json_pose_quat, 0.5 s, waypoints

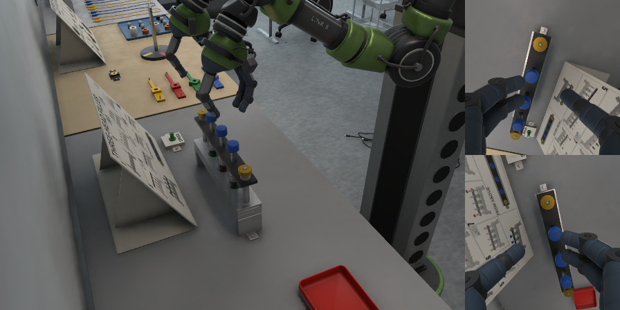R 539 -98 1115, 0 0 -100, -98 17 0, 39, tips 0 -29 145, 12 28 146, -12 28 146. L 540 101 1116, 0 0 -100, 98 17 0, 40, tips 0 29 145, 12 -28 146, -12 -28 146. Base. Camera 812 801 1549, -30 -75 -59, -92 40 -5
{"right": {"position": [0.539, -0.098, 1.115], "rotation": [0.000, 0.642, -0.766, 0.000], "gripper": 0.039, "thumb": [0.000, -0.029, 0.145], "index": [0.012, 0.028, 0.146], "middle": [-0.012, 0.028, 0.146]}, "left": {"position": [0.540, 0.101, 1.116], "rotation": [0.001, -0.643, -0.766, 0.001], "gripper": 0.040, "thumb": [0.000, 0.029, 0.145], "index": [0.012, -0.028, 0.146], "middle": [-0.012, -0.028, 0.146]}, "base": [0.000, 0.000, 0.000]}

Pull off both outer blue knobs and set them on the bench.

{"right": {"position": [0.540, -0.097, 1.076], "rotation": [0.002, 0.641, -0.768, -0.003]}, "left": {"position": [0.540, 0.102, 1.076], "rotation": [0.001, -0.643, -0.766, -0.001], "index": [0.012, -0.028, 0.147], "middle": [-0.012, -0.028, 0.147]}, "base": [0.000, 0.000, -0.001]}
